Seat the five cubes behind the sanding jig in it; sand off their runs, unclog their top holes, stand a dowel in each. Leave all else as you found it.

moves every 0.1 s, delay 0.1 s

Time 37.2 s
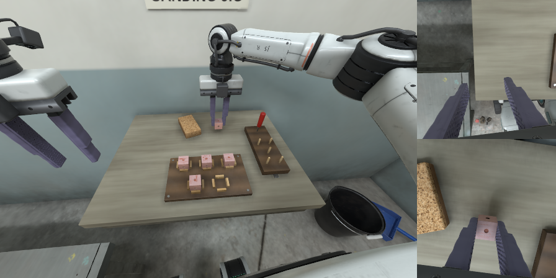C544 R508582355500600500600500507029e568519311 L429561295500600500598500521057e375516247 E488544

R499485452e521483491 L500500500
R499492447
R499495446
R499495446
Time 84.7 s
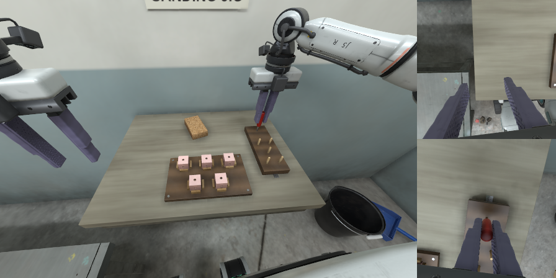C544 R545576351500600500600500509016e599523301 L429561295500600500598500521057e375516247 E488544

R500500500500500500520
hold
hold
hold
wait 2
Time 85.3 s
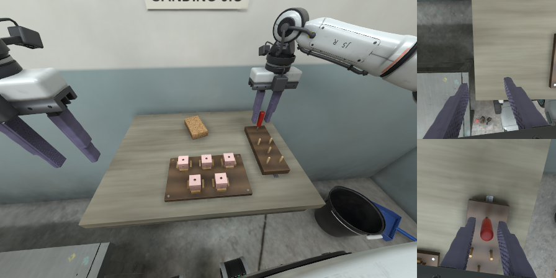C544 R545576351500600500600500509036e599523301 L429561295500600500598500521057e375516247 E488544

R500494500
R500483500
R499472497
R498465492
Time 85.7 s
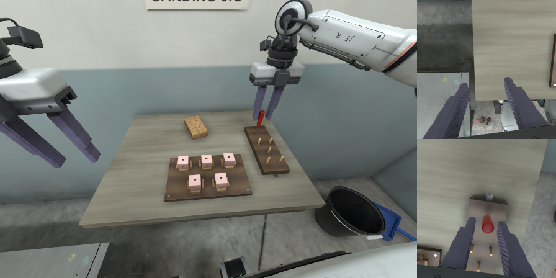C544 R545571351500600500600500508036e599522301 L429561295500600500598500521057e375516247 E488544

R497475483500500500492
R495499472
R495519466500501499487
R494528467e516508491
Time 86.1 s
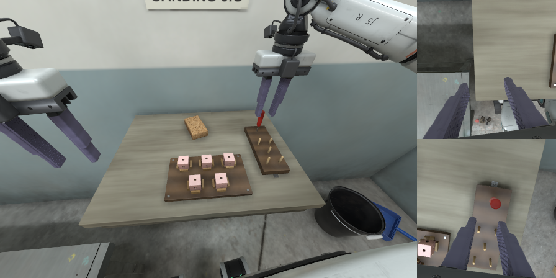C544 R544566342500600501600500508024e601519299 L429561295500600500598500521057e375516247 E488544

R495528476499500500500
R497524487
R499517495
hold
